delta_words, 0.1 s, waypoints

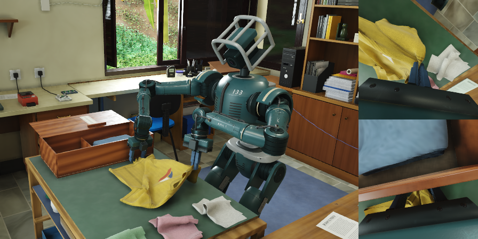R -180 736 1576, -19 95 24, 81 2 58, 54. L 82 633 1289, -10 98 -14, 82 0 -57, 3. Base. Camera 764, 1 32 95, 100 -3 0

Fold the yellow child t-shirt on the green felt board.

R down 3 away 1 tipaway 0 L right 1 near 1 tipright 1 close 1 B500500500
